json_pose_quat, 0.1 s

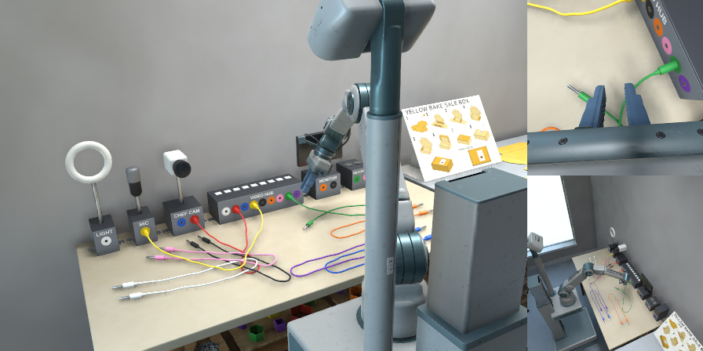R 635 -97 111, 15 47 -87, 95 -31 0, 23. Base. Camera -633 593 703, 86 -37 -35, -41 -91 -6
{"arm": {"position": [0.635, -0.097, 0.111], "rotation": [0.150, -0.783, -0.567, -0.207], "gripper": 0.023}, "base": [0.000, 0.000, 0.000]}

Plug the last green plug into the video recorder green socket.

{"arm": {"position": [0.621, -0.097, 0.114], "rotation": [0.176, -0.703, -0.664, -0.186]}, "base": [0.000, 0.000, 0.001]}
